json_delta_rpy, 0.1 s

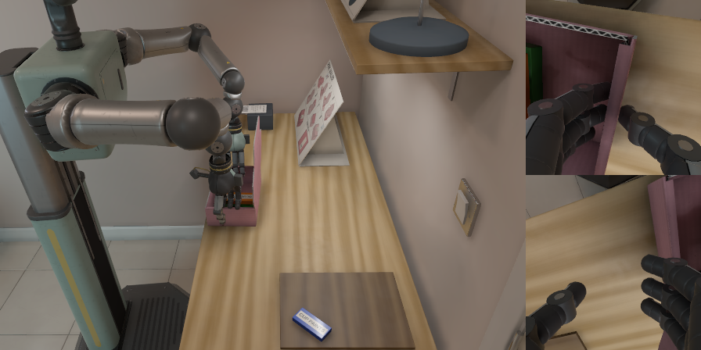R 405 -137 120, 1 -1 -100, 32 95 -1, 51, tips 0 -35 145, 23 34 146, 0 34 146, -23 33 146. L 437 166 56, -1 -17 -99, 3 98 -17, 6, tips 0 13 145, 23 -8 147, 0 -11 147, -23 -24 146. Base. Camera 470 -1100 903, 4 82 -57, 100 -7 -4

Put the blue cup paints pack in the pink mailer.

{"right": {"position": {"x": 9.0, "y": -19.9, "z": -0.7}, "rotation": {"roll": 0.0, "pitch": 0.5, "yaw": -2.0}}, "left": {"position": {"x": -0.1, "y": -0.4, "z": 0.1}, "grip": 0.00}}
